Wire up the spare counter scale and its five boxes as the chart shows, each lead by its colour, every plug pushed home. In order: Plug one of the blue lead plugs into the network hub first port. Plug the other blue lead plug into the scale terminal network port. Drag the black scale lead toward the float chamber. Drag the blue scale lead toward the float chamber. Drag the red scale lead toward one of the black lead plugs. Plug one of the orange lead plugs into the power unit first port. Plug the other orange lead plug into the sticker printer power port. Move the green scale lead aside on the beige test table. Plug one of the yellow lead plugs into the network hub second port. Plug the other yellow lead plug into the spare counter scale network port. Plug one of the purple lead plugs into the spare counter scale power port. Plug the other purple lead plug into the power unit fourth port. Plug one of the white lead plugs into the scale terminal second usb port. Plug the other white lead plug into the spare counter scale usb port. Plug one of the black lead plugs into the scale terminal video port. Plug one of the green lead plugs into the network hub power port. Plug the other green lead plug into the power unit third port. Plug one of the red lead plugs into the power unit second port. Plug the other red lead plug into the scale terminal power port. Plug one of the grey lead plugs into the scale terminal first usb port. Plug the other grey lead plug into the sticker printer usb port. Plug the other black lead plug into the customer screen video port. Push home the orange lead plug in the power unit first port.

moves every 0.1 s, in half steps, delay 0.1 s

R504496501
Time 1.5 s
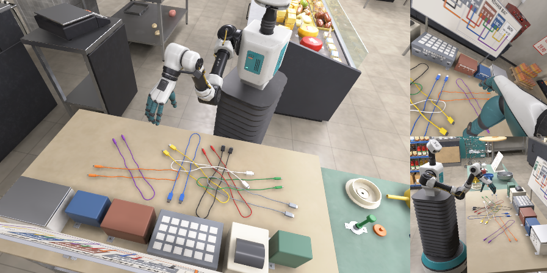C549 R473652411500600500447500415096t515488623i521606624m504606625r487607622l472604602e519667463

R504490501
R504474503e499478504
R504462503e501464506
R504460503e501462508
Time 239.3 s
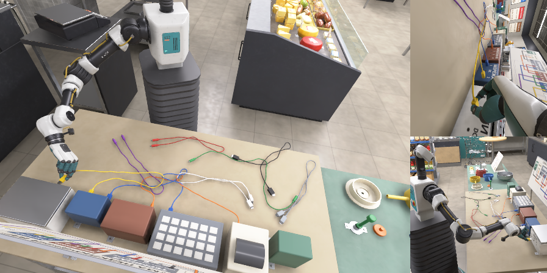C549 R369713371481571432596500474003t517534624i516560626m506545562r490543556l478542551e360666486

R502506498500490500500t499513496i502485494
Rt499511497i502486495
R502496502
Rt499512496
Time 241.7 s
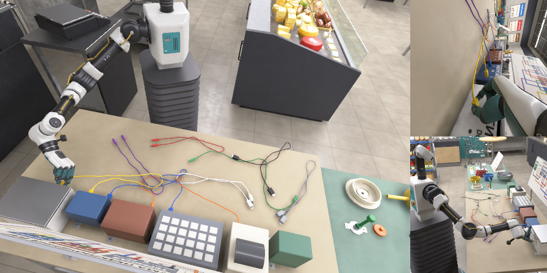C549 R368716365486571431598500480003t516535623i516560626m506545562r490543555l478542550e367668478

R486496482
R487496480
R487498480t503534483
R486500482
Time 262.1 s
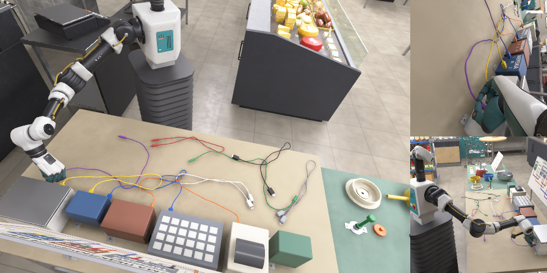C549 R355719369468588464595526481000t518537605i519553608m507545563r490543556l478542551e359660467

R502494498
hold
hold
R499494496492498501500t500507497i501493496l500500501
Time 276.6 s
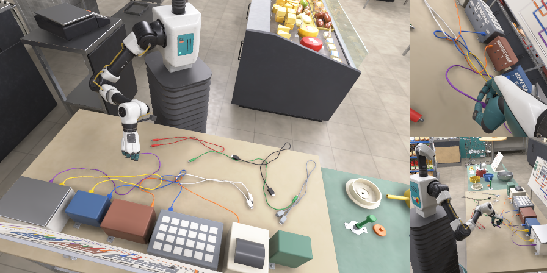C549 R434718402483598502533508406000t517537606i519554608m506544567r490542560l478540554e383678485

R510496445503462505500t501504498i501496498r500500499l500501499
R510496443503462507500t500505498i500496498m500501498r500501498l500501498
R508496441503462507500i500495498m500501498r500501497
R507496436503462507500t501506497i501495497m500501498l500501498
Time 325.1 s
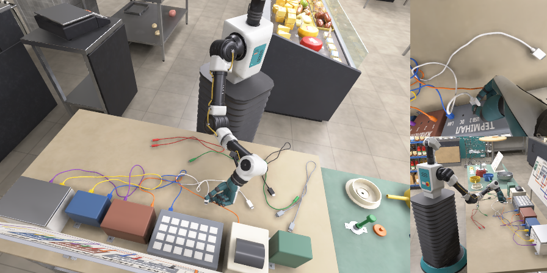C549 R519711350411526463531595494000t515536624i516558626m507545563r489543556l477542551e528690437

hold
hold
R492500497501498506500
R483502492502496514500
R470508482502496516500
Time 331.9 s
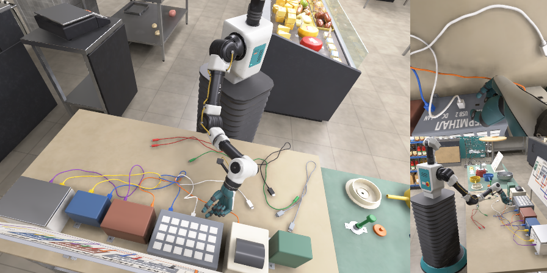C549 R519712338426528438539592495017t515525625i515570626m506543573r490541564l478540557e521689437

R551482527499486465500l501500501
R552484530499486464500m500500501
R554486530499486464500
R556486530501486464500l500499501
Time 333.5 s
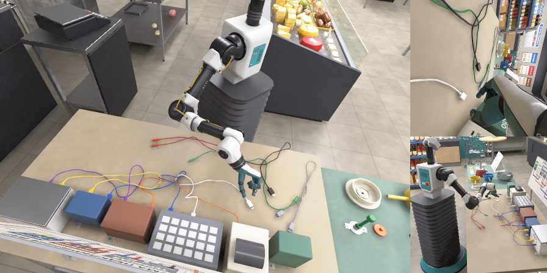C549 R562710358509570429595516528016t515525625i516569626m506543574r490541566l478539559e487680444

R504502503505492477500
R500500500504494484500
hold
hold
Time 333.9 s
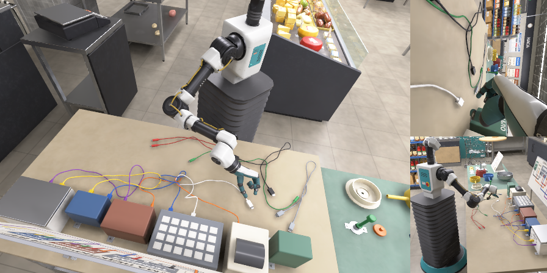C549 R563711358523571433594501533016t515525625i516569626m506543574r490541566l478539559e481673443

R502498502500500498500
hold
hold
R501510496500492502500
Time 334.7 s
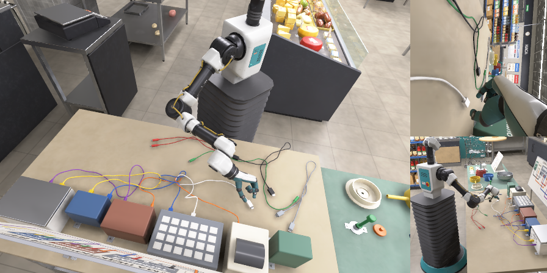C549 R563720356530571436591500542016t515525625i516569626m506543574r490541566l478539559e486677442

R504534499
R502514502
hold
R500500502
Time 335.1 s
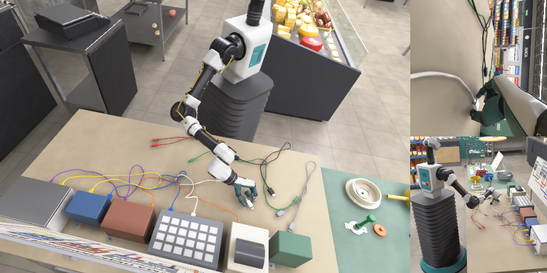C549 R564725355531570436590500544016t515525625i515570626m506543574r490541566l478539559e489680442

Ri500499499
Rt500506500i500493500
hold
Ri500494500
Rt500505500i501491499
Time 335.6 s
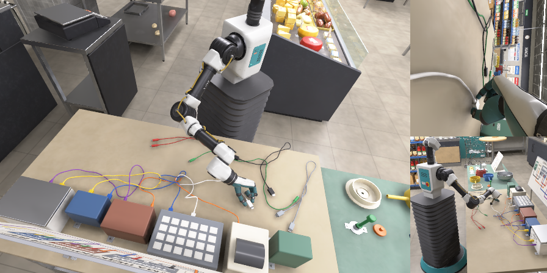C549 R564725355531571436590500544010t514530625i515566626m506543574r490541566l478539559e489680442

Rt500505500i501491499
Rt500505500
Rt501503499
Rt501510496i502489496m500500498r500500498l501500499
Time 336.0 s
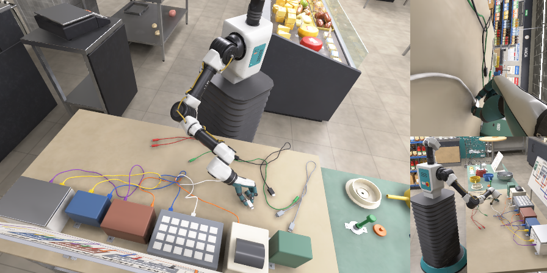C549 R564725355531570436590500544005t514533625i515562627m506543574r490541566l478539559e489680442

Rt502516494i503482493m500500497r500500497l501500497
Rt502517494i503481493m500500497
R500498502m500500497r500500497l501500497
R500490502m500500497r500500497
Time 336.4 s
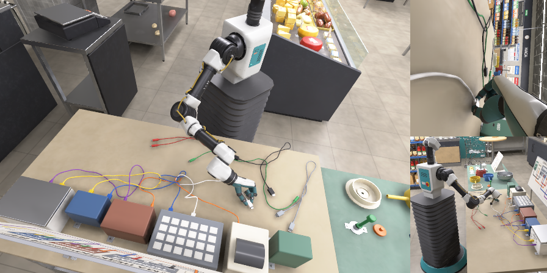C549 R564725355531571436590500544003t515534624i515560626m506544572r490540563l479539556e489680442

R500478502m500500497l501501498
R500462500t502514495i503485494m500500497r500500497l500500498
R502454502t501509498i502490497m500500497l500500498
R502454502t501508498i502492497m500500497r500501497l500500498
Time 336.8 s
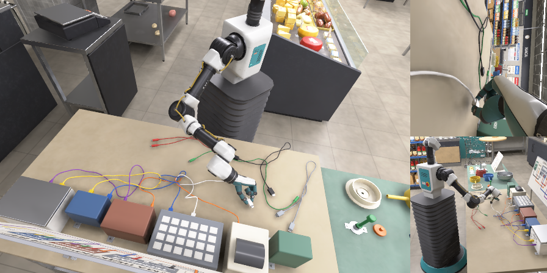C549 R564719355531571436590500544004t515533624i516560626m506544567r490540560l479539553e486677441

R502460502i501492498m500500497l500501499
R502474502l500501499
R502488502m500501498r499501499
hold
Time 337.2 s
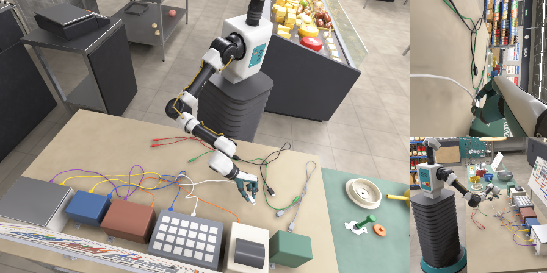C549 R564714355531571436590500544005t515533624i516560626m507544564r490542558l479540552e484674440

hold
R499480504500508500500t502512496i502487495r500501499l500501500
R499460510500514500500t502514496i502486495l500501499
R499438518500520500500t502515495i502485495m500500499r500501499
R501430522498524500500
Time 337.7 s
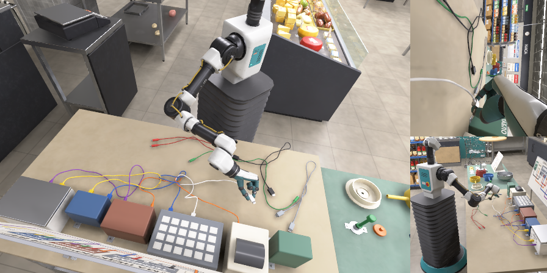C549 R563709356526571435593500538004t515533624i516560626m507545564r490543557l478541551e479669440

R503440521498524500500
R504456517500522500500t502516495i503484494
R503476508500514500500t501514496i502485495
hold
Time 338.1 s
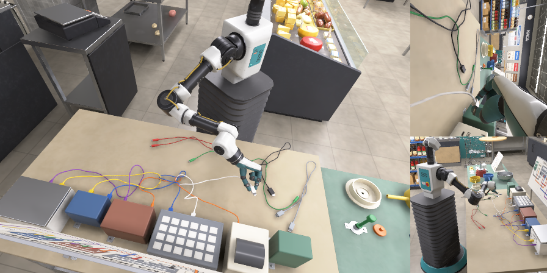C549 R563698360516571431597500522004t515533624i517560626m507545563r490543556l478541551e475663440

hold
Rt502515495i502486495
hold
hold
hold
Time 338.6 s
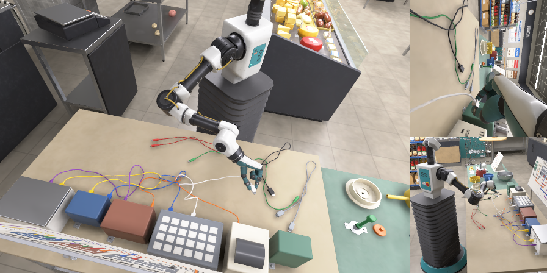C549 R563698360515570431598500522004t515533624i516560626m507545563r490543556l478541551e475663441

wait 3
B499499500
B498497498
B495494496
R500498502 B492490494
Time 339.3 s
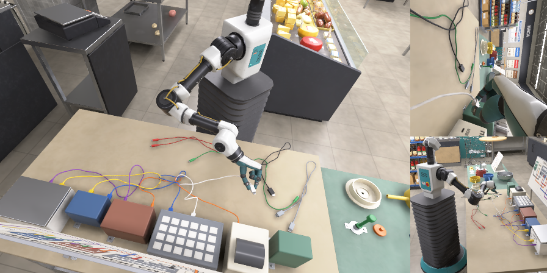C549 R561698359514571431598501521004t515533624i515560626m507545563r490543556l478541551e473663441

B489486492
B486483489
B483481487
B481478486
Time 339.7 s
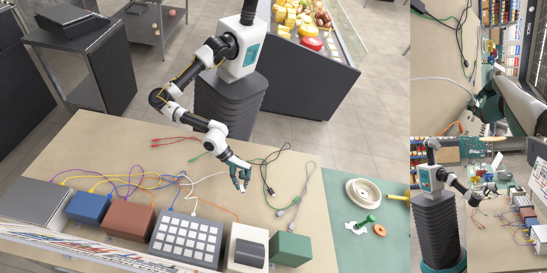C549 R547699360512571430598501518004t515533624i515560626m507545563r490543556l478541551e462663444

B479475485
B477472483
B475470481
B473468480
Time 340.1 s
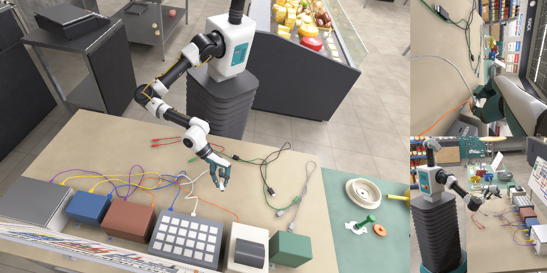C549 R528698361510571430599501514004t515533624i515560626m507545563r490543556l478541551e449664448

B471466479
B471466478
B470465478
B469464478
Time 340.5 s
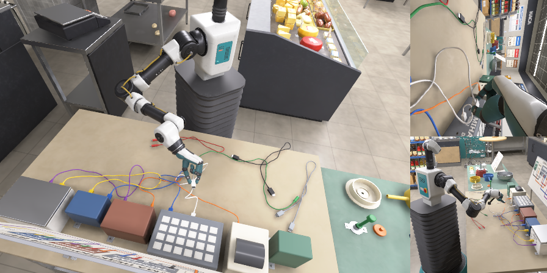C549 R496699365505571429600500507004t515533624i515560626m507545563r490543556l478541551e421664458

B470464478
B470464477
B470465477
R504496503500500500500 B470465478
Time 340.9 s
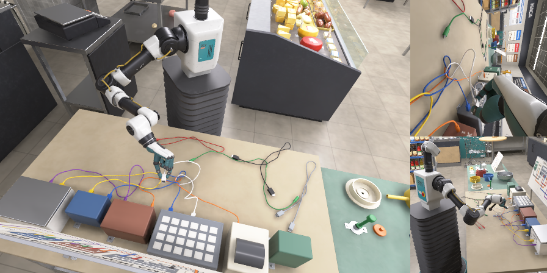C549 R470698370501570429600500501004t515533624i515560626m507545563r490543556l478541551e403664466

B471466479
B473468480
B474469481
B476471482
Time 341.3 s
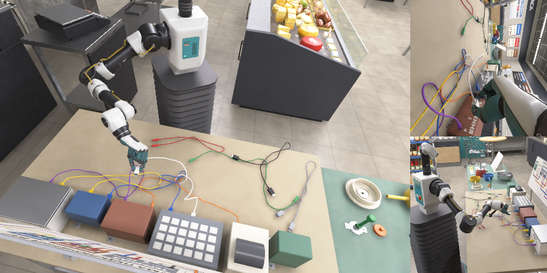C549 R442698377496570429600500495004t515533624i515560626m507545563r490543556l478541551e381663477

B478474484
B480477485
B482479487
B485482489
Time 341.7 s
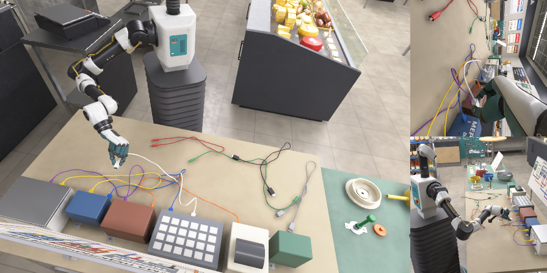C549 R420698384493570429599500490004t515533624i515560626m507545563r490543556l478541551e361663488

B488486491
B491489493
B494492495
B497495497
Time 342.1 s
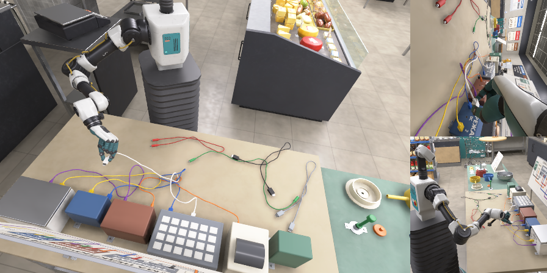C549 R410698387491570430599500488004t515533624i515560626m507545563r490543556l478541551e354664493

hold
hold
hold
hold
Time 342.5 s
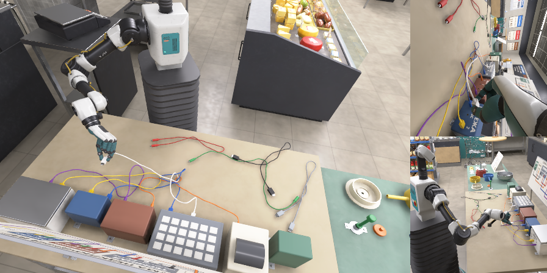C549 R410698387491571430599500488004t515534624i515560626m507545563r490543556l478541551e354664493

hold
hold
hold
hold
hold
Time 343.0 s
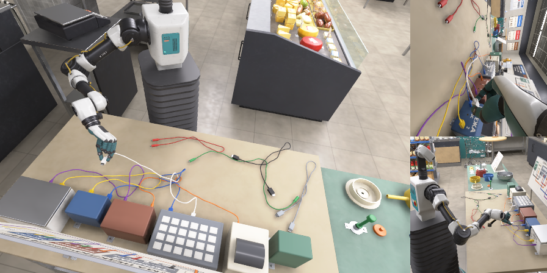C549 R410698387491571430599500488004t515534624i515560626m507545563r490543556l478541551e353663493

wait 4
R483494494500502500500
R462496484500504500500
R439512473500506500500
R426532465500506500500
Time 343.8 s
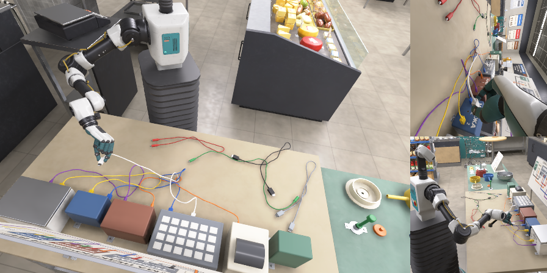C549 R406698386490571430599500486004t515534624i515560626m507545563r490543556l478541551e351659492

R419544456500506500500
R422548451
R433548448500504502500
R446544450500504502500t500513496
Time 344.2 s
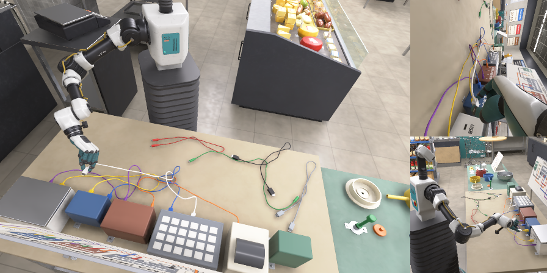C549 R389707377488571430598500483004t516534624i515560626m507545563r490543556l478541551e353661490

R468532457500504500500t500516495i503481493
R482520467t501519493i504479491
R492508483t501517494i504481493r500500499
R499500496t500513496i503485495
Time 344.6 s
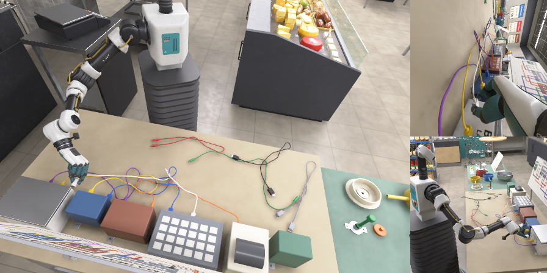C549 R381715367486571431598500480004t516534624i516560626m507545563r490543556l478541551e364671482

hold
hold
hold
hold
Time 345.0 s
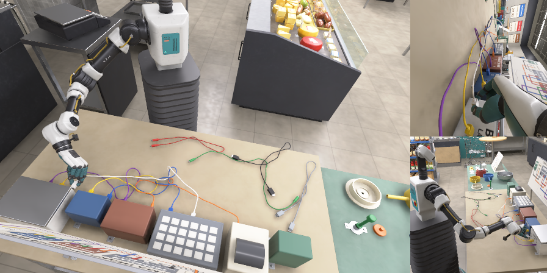C549 R381715367486571431598500480004t515534624i517560626m507545563r490543556l478541551e364671482

R499494504
hold
hold
hold
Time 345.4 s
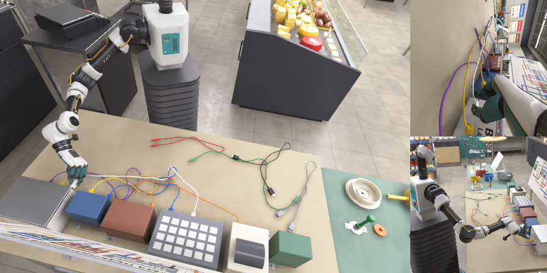C549 R380715367486571431598500480004t515534624i517560626m507545563r490543556l478541551e364671483

hold
hold
hold
hold
R503496494
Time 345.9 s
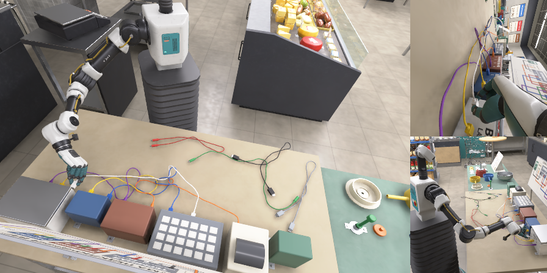C549 R380715367486571431598500480004t515534624i517560626m507545563r490543556l478541551e364671483

R504496486
R502496484
R500496488
R499496492
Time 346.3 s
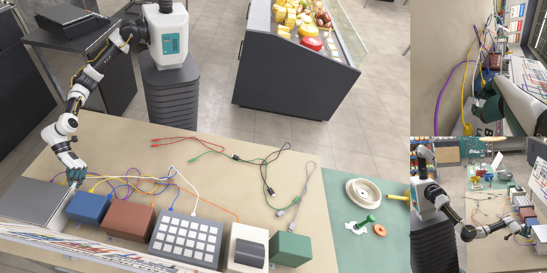C549 R380715364486571431598500480004t515534624i517560626m507545563r490543556l478541551e367672479

R499496494
R497494493
R497494493t502516495i502482493
R499496494t502519493i503479491
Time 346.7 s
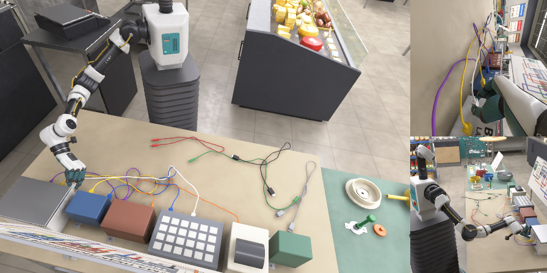C549 R380715363486571431598500480004t516534624i517560626m507545563r490543556l478541551e368673478

Rt501522492i503476490
Rt501525490i503474488
Rt501528488i502471486
Rt502529487i502470485
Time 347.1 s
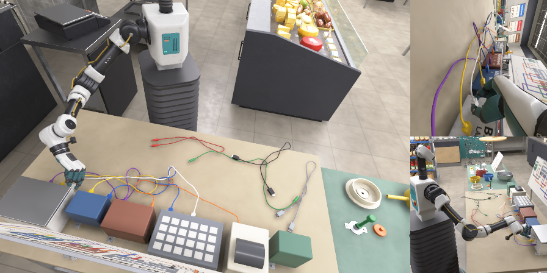C549 R380715362486571431598500480003t517534624i518560626m507545563r490543556l478541551e368673478

hold
Rt502528488
R495498495t502534483i507464480
R491500491t503536482i508463479
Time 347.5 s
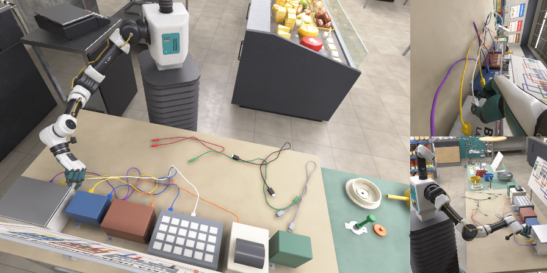C549 R380715362486571431598500480003t517534624i516560625m507545563r490543556l478541551e368673478

R488500486
R486498482
R485498480
R485498480
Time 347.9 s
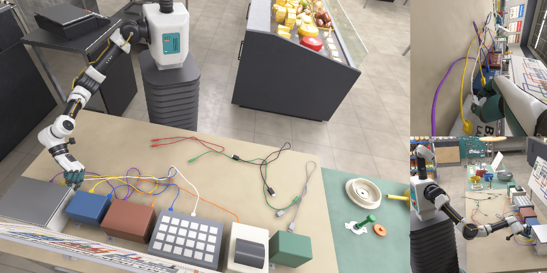C549 R379715361487571431598500481002t519537623i515561626m507545563r490543556l478541551e370673476

R490500486
hold
R493498495
hold
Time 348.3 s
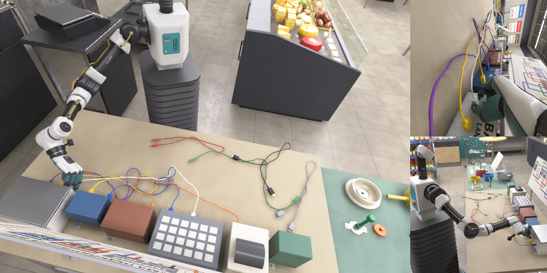C549 R378715359487571431598499481001t519537623i515562626m507545563r490543556l478541551e371672474

hold
R497498504
R503496510
R503496510
hold
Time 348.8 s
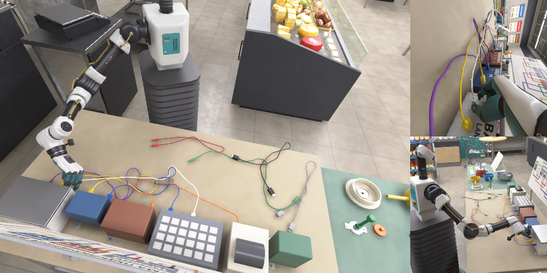C549 R378715360487571430598500481001t518537623i515562626m507545563r490543556l478541551e370672475

Ri509460478
hold
Rt502526488i506468485
R501496506t501509497i502488497
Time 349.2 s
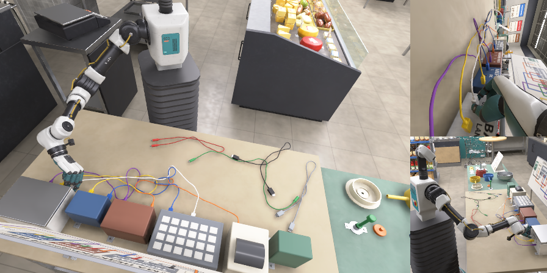C549 R379715360486571430598500480002t517537623i515562626m507545563r490543556l478541551e370673475

R501494504t500499500i500501500
R502486512t500497500i500503500
R505474521t500496500i500505500
R505458533t499488500i500509499m500499505r500500503l500500503
R507444539t498490501i499506499m500499504r500499504l500499503
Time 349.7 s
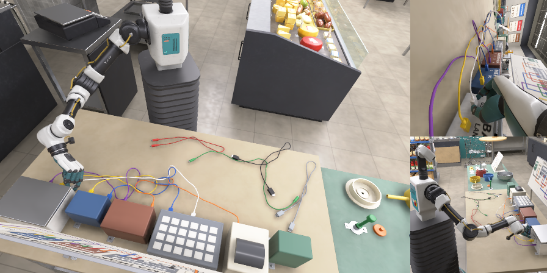C549 R379712362486571431598500480008t517533624i515567626m507545563r490543556l478541551e365670479

R509428540i500502499m500498508r500498507l501498506
R509418538m500500506r500499504l500499503
R510422532m500500506r500501503
R509434525m500500502r500500502l500500502
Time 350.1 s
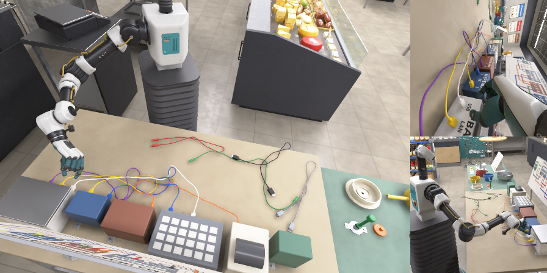C549 R380698370486570431598500480018t516524625i515571625m507543571r490541562l478540556e351654486

R506460513m500500502r500500502
hold
Rr500499501l501500501
Rr500499501l501500501
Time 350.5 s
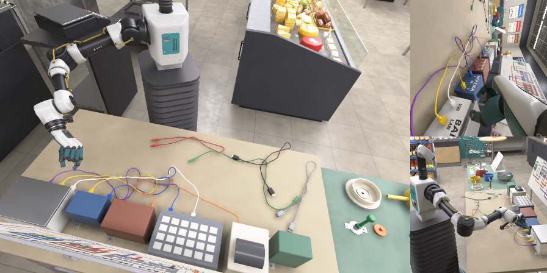C549 R381691372486571431598500480018t515524625i515571625m507543574r490541565l478540558e348645486

R502496502
Rr500500501l500499501
B501501503
Rl500500501 B503505511
